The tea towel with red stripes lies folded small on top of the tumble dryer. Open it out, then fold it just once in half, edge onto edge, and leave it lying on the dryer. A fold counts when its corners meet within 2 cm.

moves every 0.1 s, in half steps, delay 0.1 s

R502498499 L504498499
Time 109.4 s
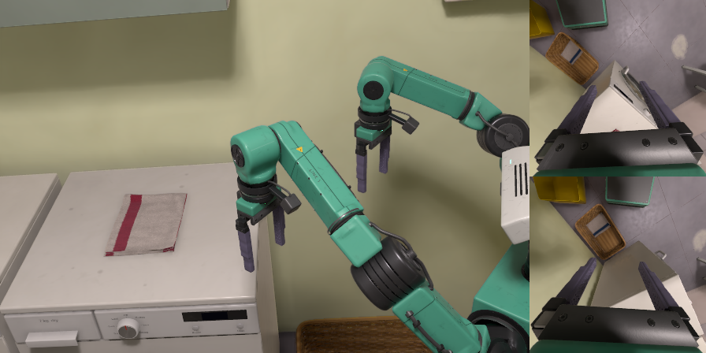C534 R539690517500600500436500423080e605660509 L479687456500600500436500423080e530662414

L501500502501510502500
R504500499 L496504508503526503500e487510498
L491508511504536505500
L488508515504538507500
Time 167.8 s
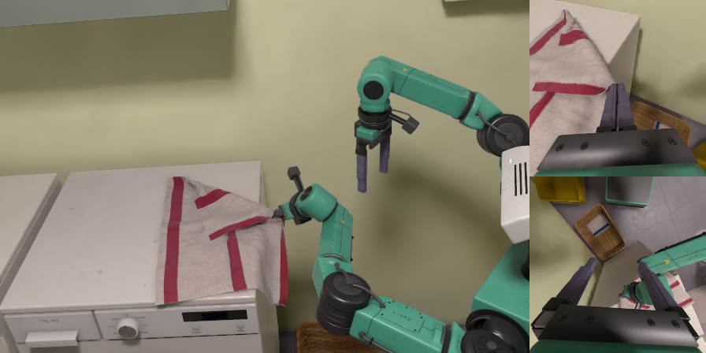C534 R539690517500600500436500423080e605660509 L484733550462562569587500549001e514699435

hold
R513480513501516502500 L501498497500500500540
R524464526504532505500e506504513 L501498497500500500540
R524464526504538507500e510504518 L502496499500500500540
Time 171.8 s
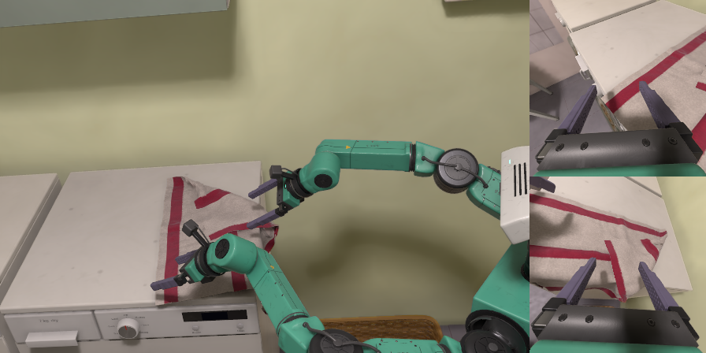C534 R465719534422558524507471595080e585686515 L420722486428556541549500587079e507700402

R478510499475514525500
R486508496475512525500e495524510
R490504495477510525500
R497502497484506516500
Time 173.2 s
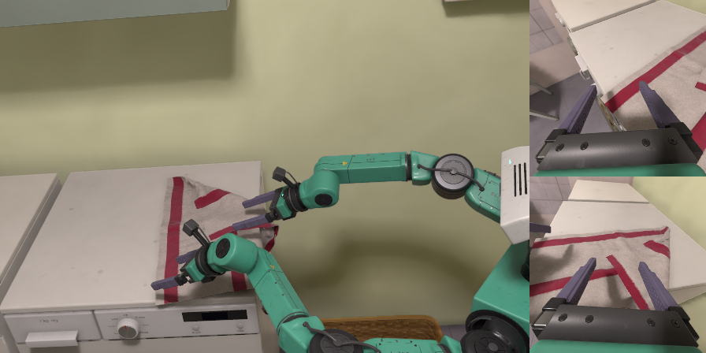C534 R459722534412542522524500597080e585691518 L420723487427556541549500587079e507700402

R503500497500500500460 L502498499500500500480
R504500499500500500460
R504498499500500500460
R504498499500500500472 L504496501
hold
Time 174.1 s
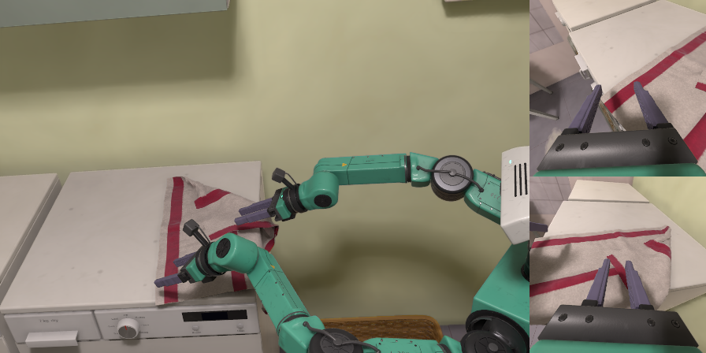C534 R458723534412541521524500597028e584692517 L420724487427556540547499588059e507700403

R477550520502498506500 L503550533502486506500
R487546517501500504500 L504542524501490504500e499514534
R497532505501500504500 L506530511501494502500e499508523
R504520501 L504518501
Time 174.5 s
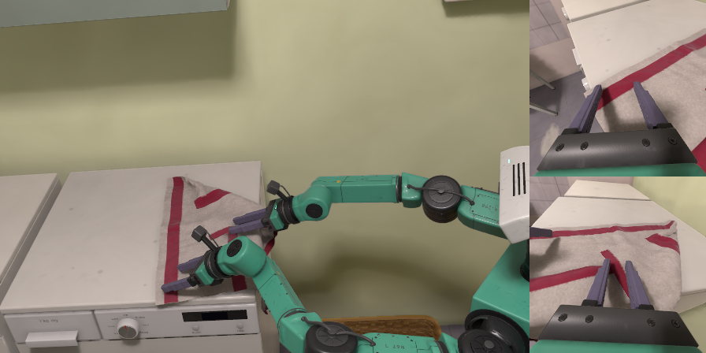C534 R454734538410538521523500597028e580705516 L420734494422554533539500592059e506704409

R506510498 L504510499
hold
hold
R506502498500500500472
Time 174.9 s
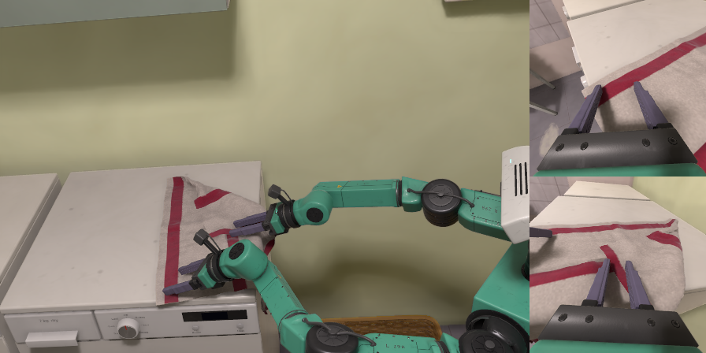C534 R454735538410537521523500597028e580707515 L421736494422553533539500592059e506705410

R506504498
R506504498
R506502498
R511488501
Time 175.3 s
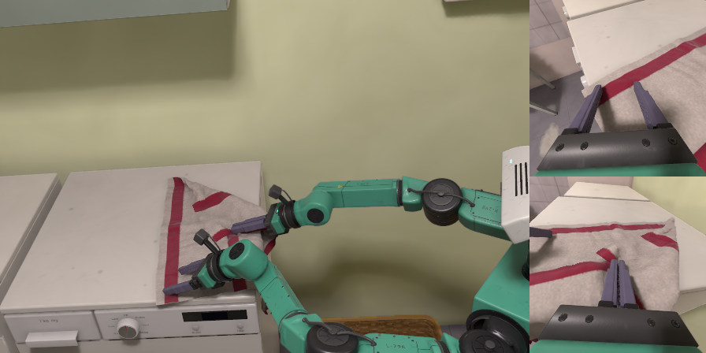C534 R454735538409537521523500597002e580707516 L421736494422553533539500592059e506705410

R515472506
R519452513
R523448513
R518464509
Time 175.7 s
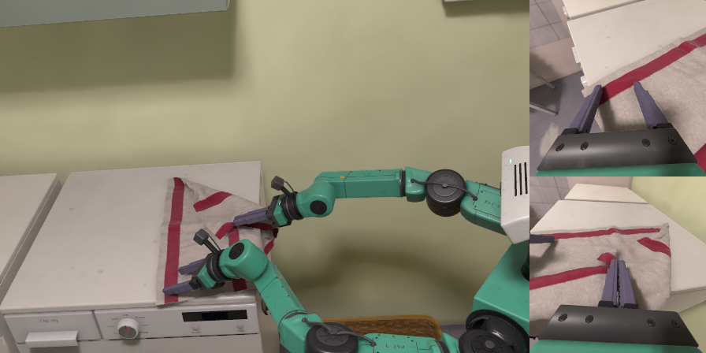C534 R456729540410537521523500597002e582703518 L421736494422553533539500592059e506705410

hold
hold
hold
R504498499
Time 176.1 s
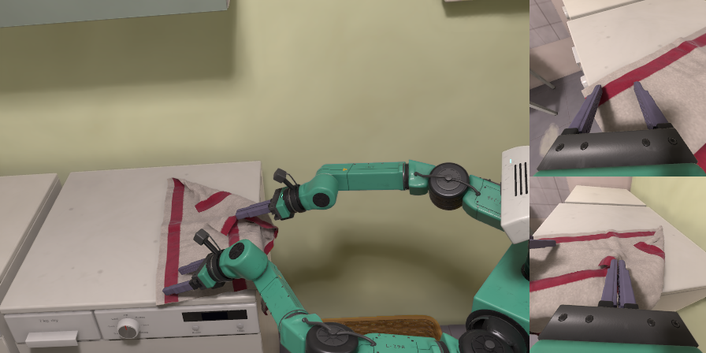C534 R458726541410537521523500597002e584699520 L421736494422553533539500592059e506705410

hold
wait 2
R513474514500502500500
R523448530499506503500 L498502501
R531436542499508503500 L489502504501504502500
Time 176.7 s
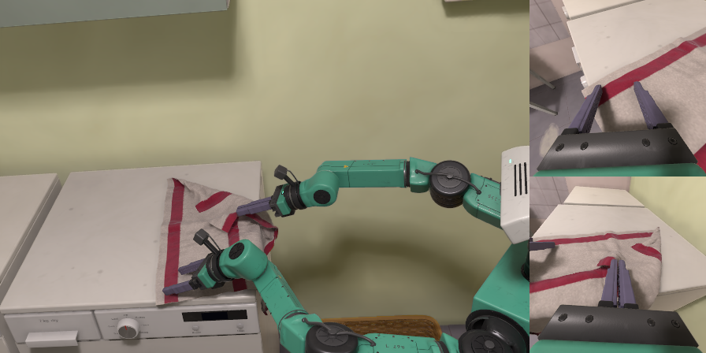C534 R459722543410537522524500597002e585698521 L421736494422553533539500592059e506705410

R533442548500510500500 L479502505502506506500
R536454555499512496500 L472502505503508508500
R538464561497514491500 L470502504503508508500
R541476564496516489500 L468502505503508508500
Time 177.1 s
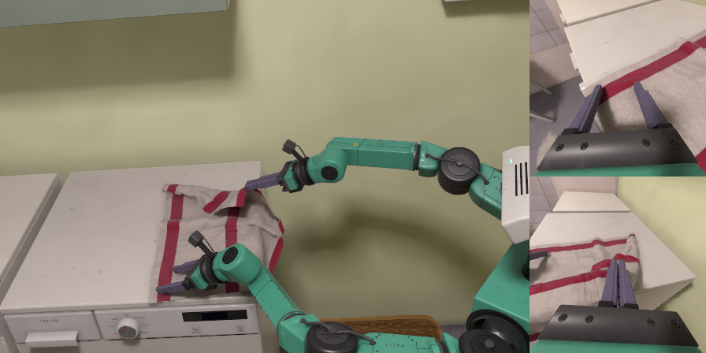C534 R466711554412538529531501595002e589692524 L416736495421549537543500590059e506706412

R544488567496516489500 L468502506504508507500
R544504567497514492500 L468502506504508507500
R543520566499512496500 L468502505503508508500
R542532562499512498500 L470504506502508506500
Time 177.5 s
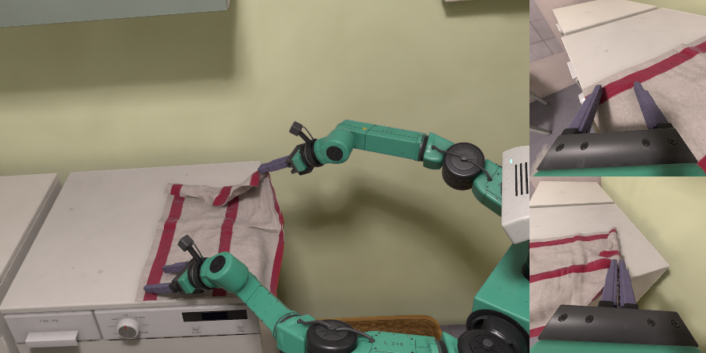C534 R475710568418545537541500591002e592690526 L409736496421544543548500588059e507708415

R541538558499512498500 L476502504502506506500
R535550554499514496500 L485502501
R531558547499514496500
R525562538499512498500 L499502498500500500500
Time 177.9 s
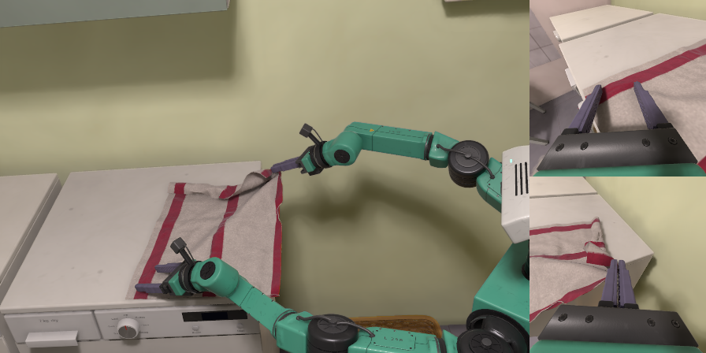C534 R482720581423546544549500587002e597692530 L405736498422541547552500586059e508710420

R521560531499510498500
R516556522
R511542513
R506524506
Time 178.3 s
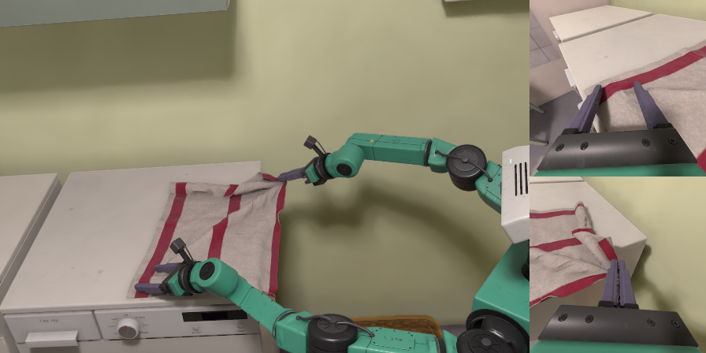C534 R486732587426548547554500584002e598696532 L405736498422541547552500586059e508710420

hold
R504500499
hold
hold
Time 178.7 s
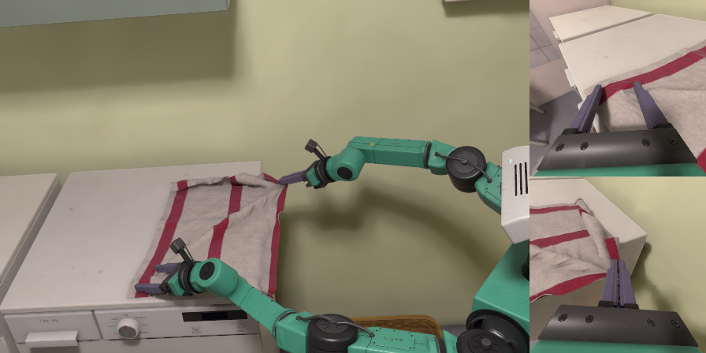C534 R486734587426547547554500584002e598697533 L405736498422541547552500586059e508710420

hold
hold
hold
hold
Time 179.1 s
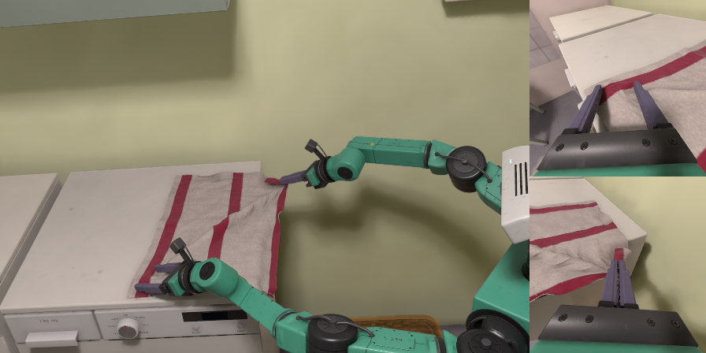C534 R486734587426547547554500584002e598697533 L405736498422541547552500586059e508710420

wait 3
R509502501497508497500 L500478487
R516504503496516493500e489496491 L499456477500498500500
R518500502496520493500e488498489 L499448458500494500500
R520498504496522493500e487500487 L498458446500490500500
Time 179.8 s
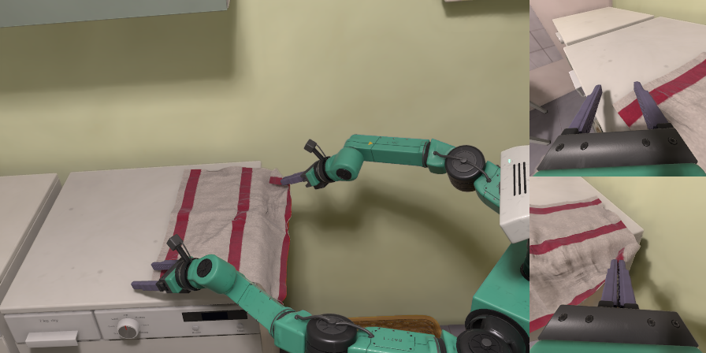C534 R488735588431551551560500580002e597696532 L404730495421541546551500586059e507708418

R520500504494520494500 L497472446500490500500
R520502504494518494500 L495484455500492500500
R513502502496512495500 L498492475
R506500500499506498500 L501496491
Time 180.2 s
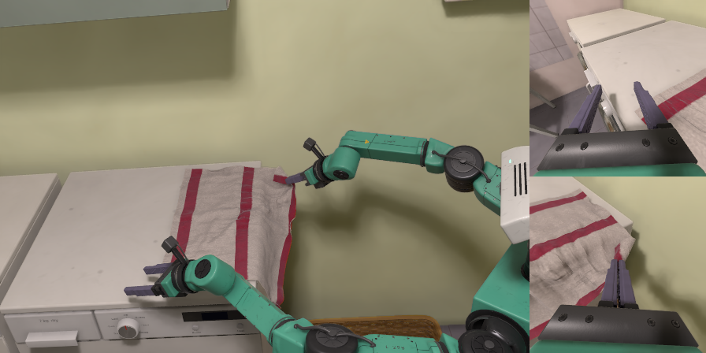C534 R492735589441556558570500571002e595695530 L403725485419541541545500589059e506705410

hold
hold
hold
hold
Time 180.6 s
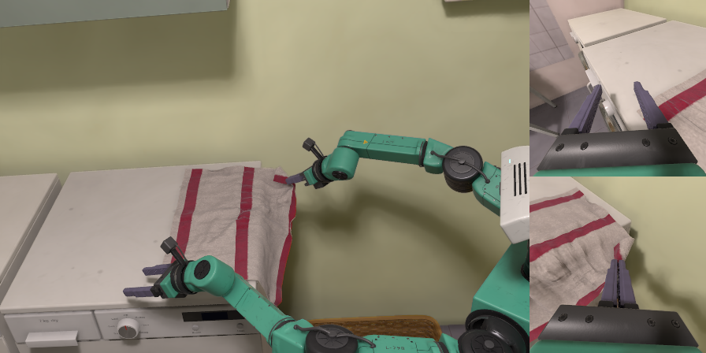C534 R492736590442556559571500570002e594695529 L402725484419541541545500589059e506705409

R503498497
R503500497
hold
hold
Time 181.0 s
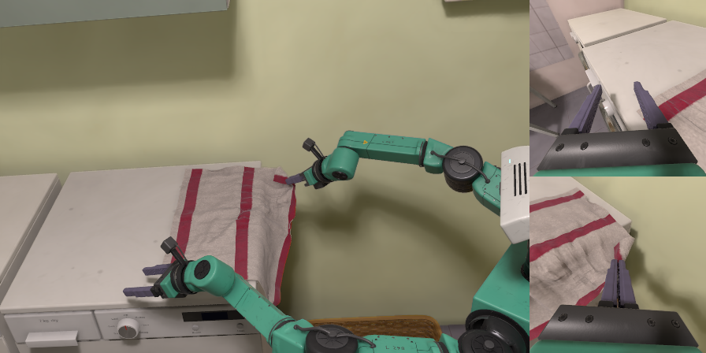C534 R492736589442556559571500570002e594694529 L402725484419541541545500589059e506705409

hold
hold
hold
hold
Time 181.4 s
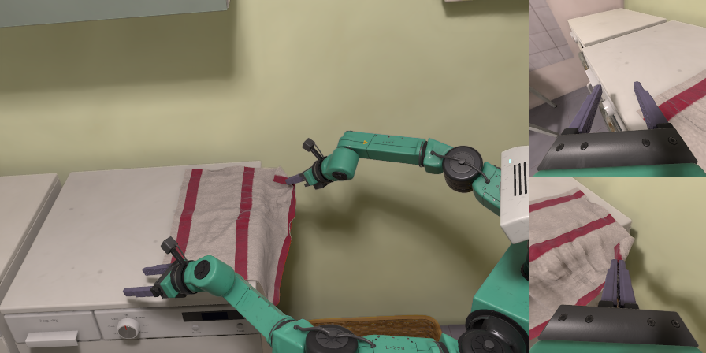C534 R492736589442556559571500570002e594694529 L402725484419541541545500589059e506705409

hold
hold
L504496499500500500466
hold
L504498499
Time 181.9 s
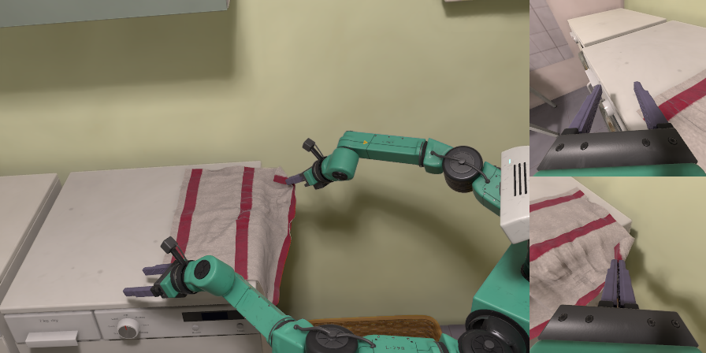C534 R492736589442556559571500570002e594694529 L402725484419541541545500589059e506705409

hold
L507500502500502500500
L529506516496512493500
L550516529491520486500
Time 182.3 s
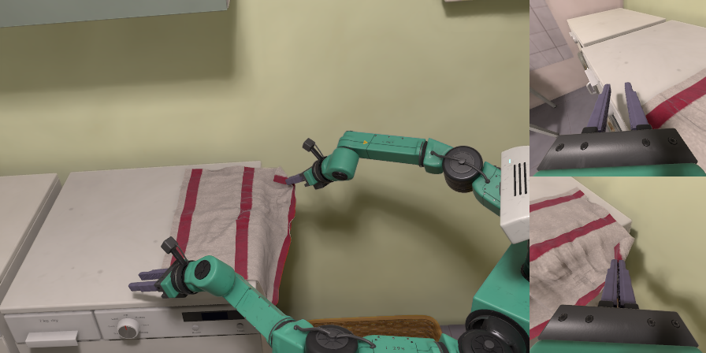C534 R491736589442556559571500570002e594694529 L403726485420542542546500589025e506705409

L552528529490520484500
L539540521491514486500
L523538511495508491500
L512530504
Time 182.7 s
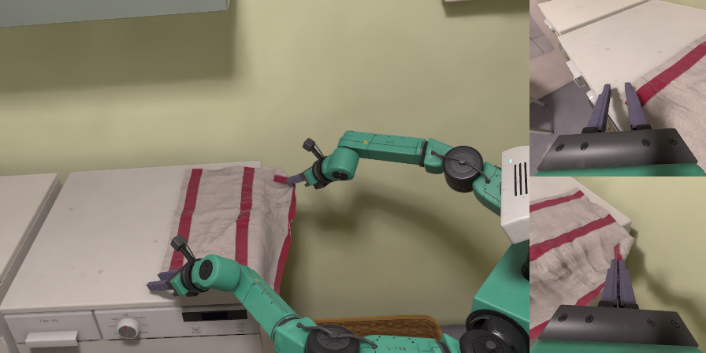C534 R492736589442556559571500570002e594694529 L412733490430552549557500582025e506703407

L504516499
hold
hold
hold
hold
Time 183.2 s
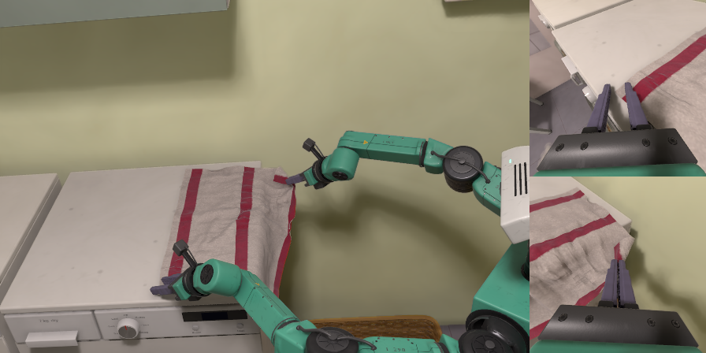C534 R492736589442556559571500570002e594694529 L413736491431553549558500582025e506705407

L504498499
L504498499500500500474
L504498499500498500500
L502500499
L502500499
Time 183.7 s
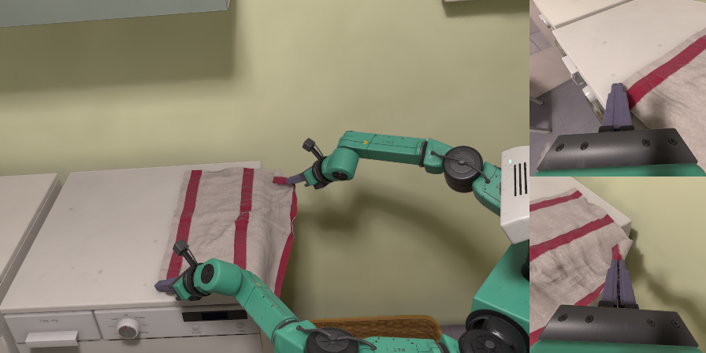C534 R492736589442556559571500570002e594695529 L413736491430553548557500582000e506705407

L504498499
L503488501501500502500
L502472506
L503454509503500503500e501480515
